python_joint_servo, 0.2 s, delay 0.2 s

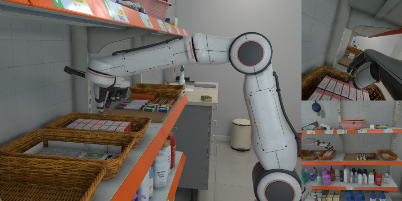R joints 2 9 95 -92 84 91, 653 -242 117, 30 -42 -86, -5 -90 42, 12, tips 21 50 177, 34 83 178, 9 83 178, -14 57 94, -30 55 84. Torso joints 404. Base. Camera 223 805 357, 22 -96 -19, -97 -23 1
arm.servo_j([0.033, 0.156, 1.653, -1.600, 1.461, 1.593])
arm.gripper.move(0.012)
arm.move_thumb(0.021, 0.050, 0.177)
arm.move_index(0.034, 0.083, 0.178)
arm.move_middle(0.009, 0.083, 0.178)
arm.move_ring(-0.014, 0.057, 0.094)
arm.move_little(-0.030, 0.055, 0.084)
torso.move(0.404)
base.move(0.000, 0.000, 0.000)

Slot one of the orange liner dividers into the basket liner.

arm.servo_j([0.035, 0.156, 1.653, -1.598, 1.459, 1.593])
arm.gripper.move(0.011)
arm.move_middle(0.008, 0.082, 0.178)
base.move(0.000, -0.045, 0.000)
